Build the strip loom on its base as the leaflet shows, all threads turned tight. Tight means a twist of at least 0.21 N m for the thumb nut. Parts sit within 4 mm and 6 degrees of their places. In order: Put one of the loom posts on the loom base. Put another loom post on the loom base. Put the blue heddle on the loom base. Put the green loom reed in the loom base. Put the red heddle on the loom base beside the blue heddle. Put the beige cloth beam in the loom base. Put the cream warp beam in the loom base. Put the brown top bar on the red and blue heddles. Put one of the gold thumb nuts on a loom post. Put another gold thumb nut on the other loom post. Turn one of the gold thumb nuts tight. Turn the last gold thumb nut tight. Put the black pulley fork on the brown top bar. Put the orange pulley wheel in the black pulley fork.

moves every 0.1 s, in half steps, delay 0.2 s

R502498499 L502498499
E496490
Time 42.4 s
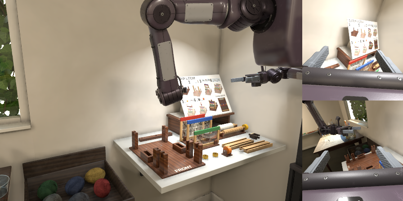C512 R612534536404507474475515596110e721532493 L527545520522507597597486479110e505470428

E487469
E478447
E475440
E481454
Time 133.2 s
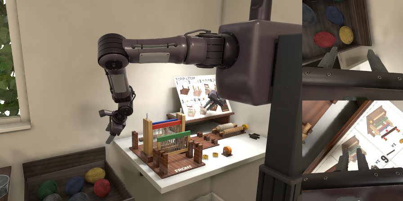C512 R595593605450576542419443508018e683553521 L444603510452579538484450585070e471500422

R601546483475548502500
R602544481477548503500
R602540477478546501500
R602538470478546499500
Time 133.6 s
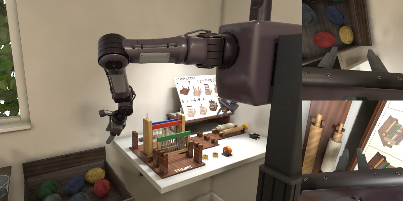C512 R620605602466584541433447552018e689553512 L444603510452579538484450585070e471500422

R590532474483542499500
R568524479487532501500
R542520488491520500500
R516518498
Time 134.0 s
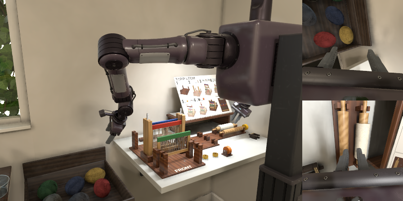C512 R640612597478590538453456577018e693553504 L444603510452579538484450585070e471500422

R501512503
R497504501
hold
L501498498
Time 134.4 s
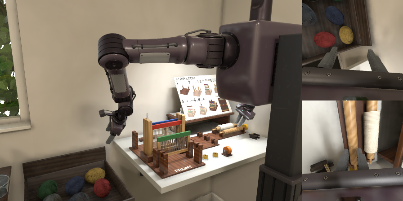C512 R642615597479590537456457579018e692553504 L444603510452579538484450585070e471500422

hold
hold
R500498500500500500526
hold
hold
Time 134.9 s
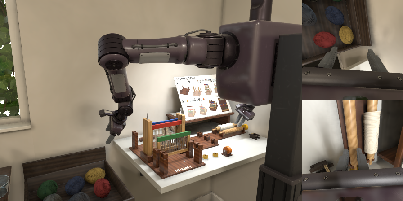C512 R641615597479590537456457579018e692553504 L444603510452579538484450585070e471500422

hold
hold
hold
hold
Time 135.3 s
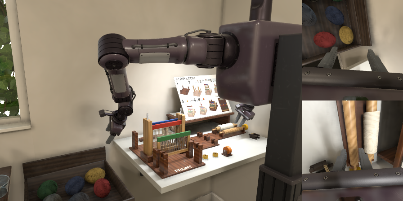C512 R641615597479591537455457579042e692553504 L444603510452579538484450585070e471500422

hold
R500502500
R494518504
R484536511
R485542515
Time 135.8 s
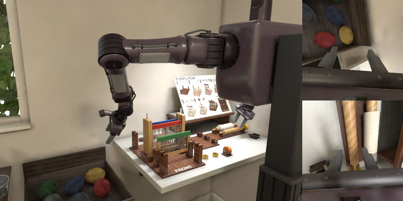C512 R641617598479591537455458579044e691554504 L444603510452579538484450585070e471500422

R489540515
R493534512
R496524509e492500514
R498510504
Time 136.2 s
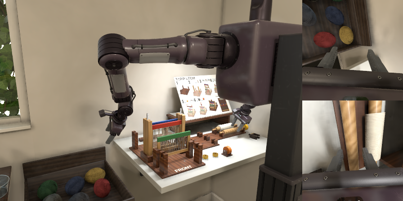C512 R638625601479591537456458579044e688556507 L444603510452579538484450585070e471500422

hold
hold
hold
hold
R501500498500500500460
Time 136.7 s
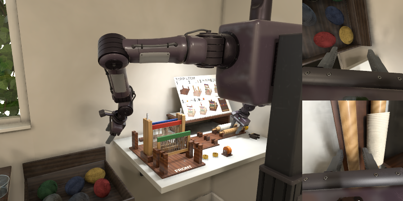C512 R638628602479591537455457579044e687556508 L444603510452579538484450585070e471499422

R501500498500500500460
R501498498500500500460
hold
R500498500500500500468
hold
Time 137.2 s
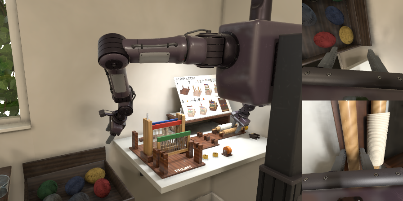C512 R637628602479591537455458579027e687556508 L444603510452579538484450585070e471499422

R503486499
R503464499
R497446492
R490436478
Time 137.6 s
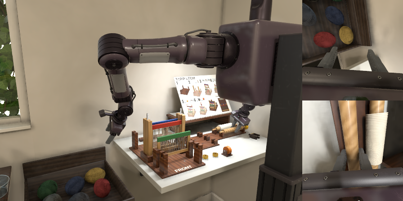C512 R638624602479591537455458579027e688555508 L444603510452579538484450585070e471499422

R480436456
R466444433
R457456418e508504466
R453464412e506504466
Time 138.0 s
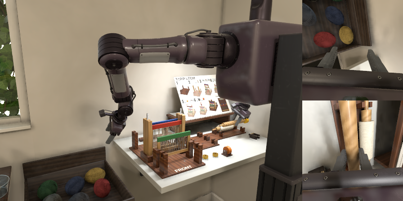C512 R632610591479591537455457579027e690555504 L444603510452579538484450585070e471499422

R450472409e500508465
R448478408e482522457
R448482410e466530448
R447482412e456532442
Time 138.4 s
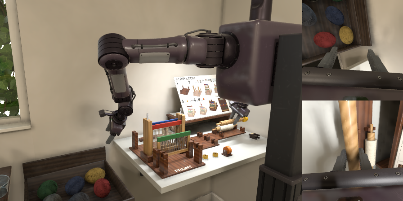C512 R622604573479591537455458579027e689558494 L444603510452579538484450585070e471500422

R444484413e446532429
R442488414e461518424
R438488417e515490461
R438488417502498501500e565464530
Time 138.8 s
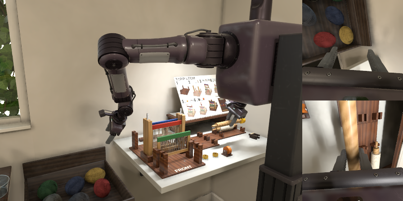C512 R609601554480591537455458579027e680563479 L444603510452579538484450585070e471499423

R438490417e571460598
R437494418499500502500e533474630
R437496425e488492623
R436498431e462502608
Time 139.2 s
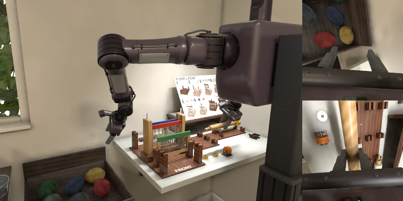C512 R594599535480590537455457579027e691556496 L444603510452579538484450585070e471500423

R437498434e443508597
R435498433e421514588
R430498430e399520572
R425500431e386524551
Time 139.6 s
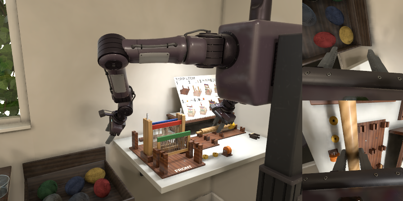C512 R578598518480590538456457579027e678557520 L444603510452579538484450585070e471499423

R423502432e380526526
R419504435e383526504
R416504437e386522486
R414508441e390514478
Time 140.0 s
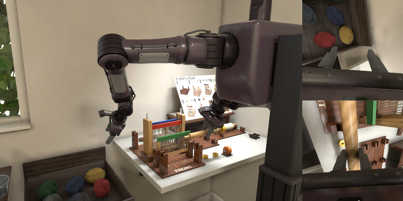C512 R562599506480590538455457579027e652562527 L444603510452579538484450585070e471500422

R416512446e395504476
R426518455e412500473
R439524465e432500471
R464520478e459500478
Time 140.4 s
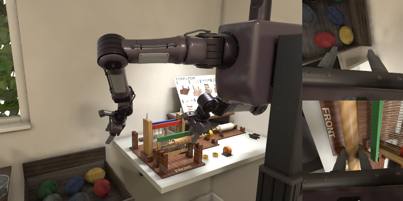C512 R543602494480590538455457579027e629564522 L444603510452579538484450585070e471499422

R487514490e483500488
R499512497e496502494
R503510499e498502495
R504506500e497500497
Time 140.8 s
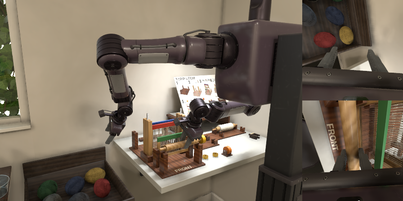C512 R537607491479590537455457579027e623564519 L444603510452579538484450585070e471499423

hold
hold
hold
R506504501502500496500
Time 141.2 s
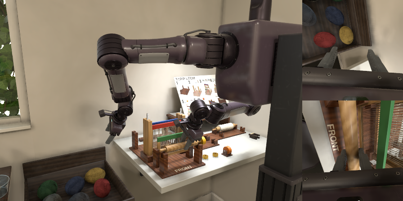C512 R537607491478590537456457579027e623564520 L444603510452579538484450585070e471499423

R508510501
R505510498502500496500
R503508497
hold
hold
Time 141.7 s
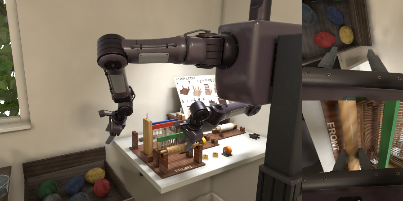C512 R538609491481591538455458578027e623564519 L444603510452579538484450585070e471499423

hold
R503510499e495500496
R503524499e494502493
R502522501e498504490
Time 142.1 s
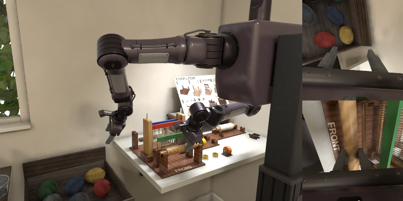C512 R538610491481591538455458579027e623564519 L444603510452579538484450585070e471499423

R503512499e501504492
R503504499e502502494
Re502502496
hold
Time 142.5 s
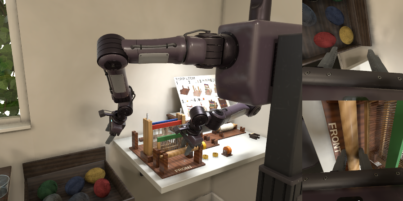C512 R538614491481591538455458579027e623564518 L444603510452579538484450585070e471499423

hold
R504502502500500500515
hold
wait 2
R503498499
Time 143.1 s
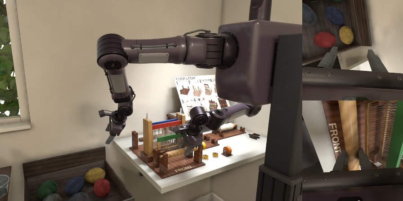C512 R538614491481591538455458579031e623564518 L444603510452579538484450585070e471499423

hold
R501498498
Re486498496
Re480496496
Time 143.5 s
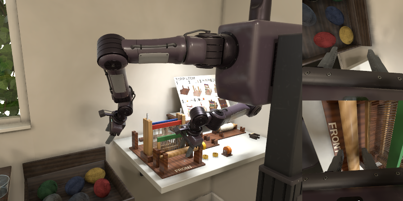C512 R538614491481591538455458579042e623564518 L444603510452579538484450585070e471499423

Re480494496
Re479494493
Re479494493
Re479494493
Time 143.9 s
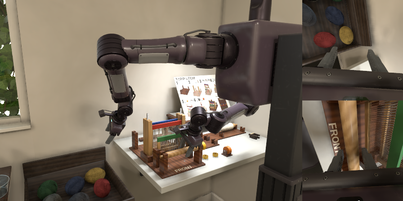C512 R538615491481591537455458579042e619563517 L444603510452579538484450585070e471499423

R505486493
R509462484e466476522
R512448483497502501500e466470529
R510444487492504503500
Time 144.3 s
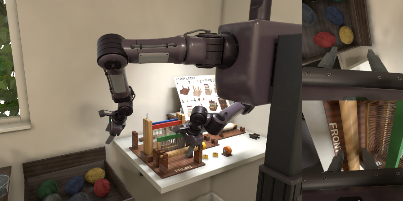C512 R539611489480591537455458579042e613560520 L444603510452579538484450585070e471500423

R506442501484508506500
R506440522476514509500
R509442545475518513500
R518450564478522515500
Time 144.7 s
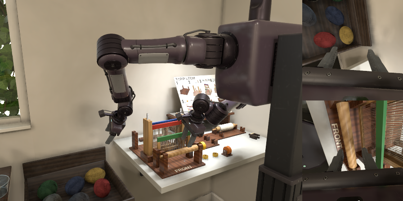C512 R540598490478594528462466586042e614556526 L444603510452579538484450585070e471499423

R530464581486524513500e580518517
R542480590493524512500e600528502
R552494592499522508500e598520499
R561504592504520506500
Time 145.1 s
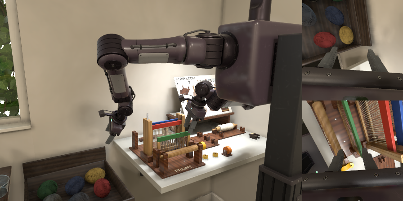C512 R547590510472594520483474595042e631560530 L444603510452579538484450585070e471500422

R567512588509518504500
R571516583511516500500
R574518580512514498500e583498486
R578518577514512497500
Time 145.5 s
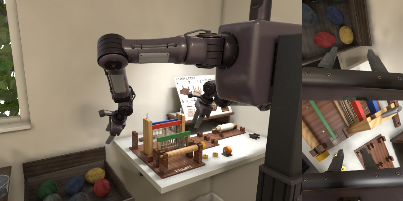C512 R560592527473592528495469595042e651560531 L444603510452579538484450585070e471499422

R581516574515510496500e578496471
R582514573515508496500e575500458
R585514570516508494500e566502448
R585512570518508495500e559506430
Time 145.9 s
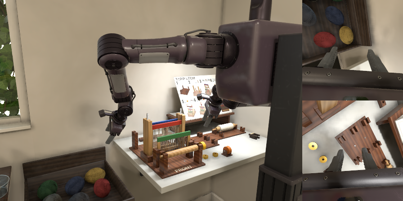C512 R577596544478589540501460592042e669560524 L444603510452579538484450585070e471500422

R586508568518506493500e548514403
R589504567519504491500e535518380
R591498568520502489500
R593496567520502489500
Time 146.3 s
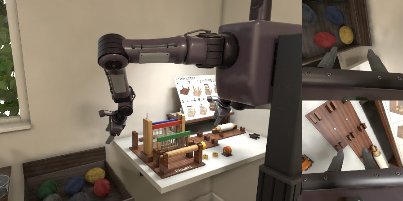C512 R599597562486583554502446584042e681562502 L444603510452579538484450585070e471499422

R586492559517502490500
R573490547516502489500e508492442
R549492532511500494500e507490473
R522498514505500498500e503496488
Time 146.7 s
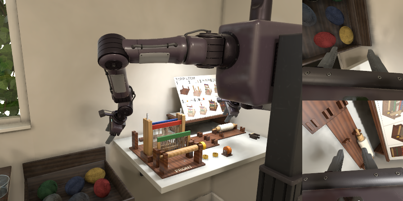C512 R614596573493577563498437578042e682562480 L444603510452579538484450585070e471499423

R506500502
hold
hold
hold
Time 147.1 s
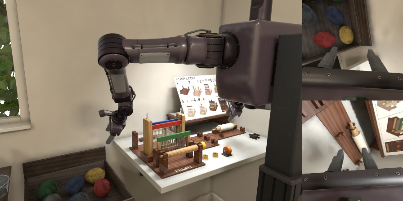C512 R617595575493576565497435576042e683561478 L444603510452579538484450585070e471499423

B501500500
B508505500
B519512500
B528517500
B529517500
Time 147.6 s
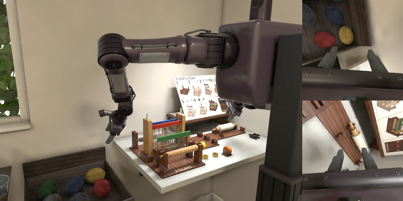C512 R616595576493576565498435576042e679561481 L443602511452579538485449585070e467499425

B521513500
B508505500
hold
hold
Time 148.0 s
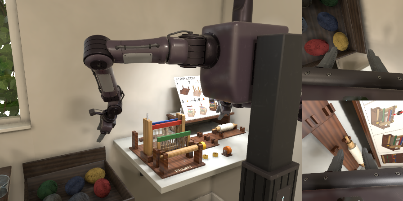C512 R601596583494576564497436576042e670561486 L429605518453580538484450585070e458499430

hold
hold
hold
hold
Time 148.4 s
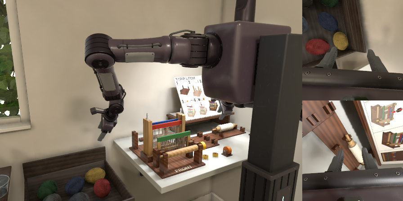C512 R605595581493576565498435576042e670561485 L432602516452579538484449585070e459499430

hold
hold
hold
R502502501 L502500501
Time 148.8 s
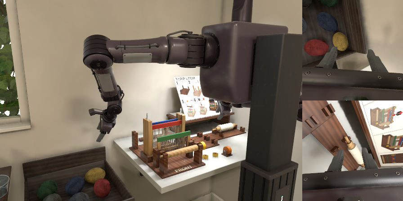C512 R604595582493576565497435576042e670561485 L431603517452579538484450585070e459499430

R499512502e497516503 L499512502e499514506
R500528500e498532504 L500528500e499530502
R503542499e498542499 L503542497e499542502
R503548499e495544496 L503546497e499544506
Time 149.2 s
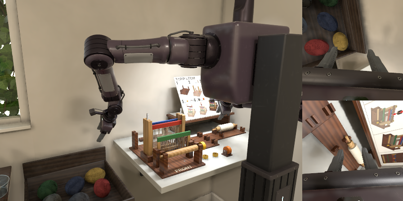C512 R604598582493576565497435576042e670564486 L431605517452579538484450585070e458503430

R503548499e495542496 L503546499e499542508
R503542499e498540499 L503540499e499540506
R503528499e501540507 L502526501e501536498
R503512499e504526511 Le501524494
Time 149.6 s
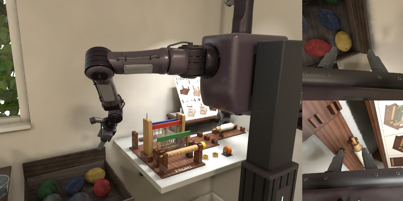C512 R604608582493576565498435576042e670573485 L431616517452579538484450585070e458512431

R503500499e501510507 L503498499
hold
hold
hold
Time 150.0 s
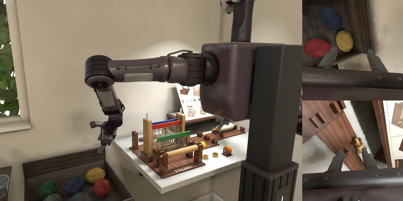C512 R604611582493576565497435576042e670577486 L431618517452579538484450585070e459515429

R506488501500484485517
R510476502501464468500
R517474507502450455500
R523476512501442448500
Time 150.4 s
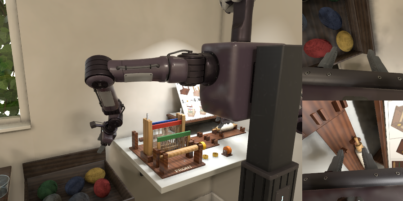C512 R605608582494577564479436574042e674575490 L431618517452579538484450585070e459515430

R527482518500438445500
R527488518500438445500
R525492517500438445500
R524494519497438446500
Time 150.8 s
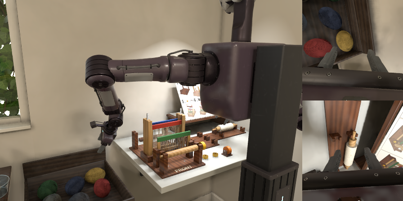C512 R611604586498578562421461547059e675574488 L432618517452579538484450585070e459515430

R524498521497438446500
R524500519497436446500
R524500519496434448500
R523502518494434449500
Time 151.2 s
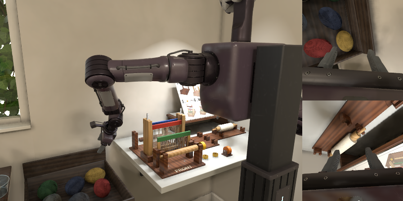C512 R615604591501580560400495508059e668578487 L432618517452579538484450585070e459515430

R523504518494436447500
R522504520494436447500
R524504521494434449500
R522506520493434451500
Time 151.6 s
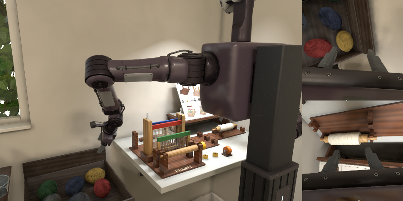C512 R620605596504582557420537453059e662582490 L432618517452579538484450585070e459515430

R520508520493434451500e498502545
R522510520491434450500e508496552
R524512521491434450500e515490550
R521516522490434452500e529482554
